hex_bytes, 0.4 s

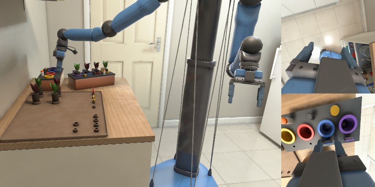R -512 397 1545, -17 98 -3, -20 0 98, 40. L 420 318 873, -9 93 -36, -97 1 25, 94. Base. Camera 495, 2 33 94, 100 -5 0

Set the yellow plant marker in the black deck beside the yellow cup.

81880475A800800800928800800800800800800000800800800
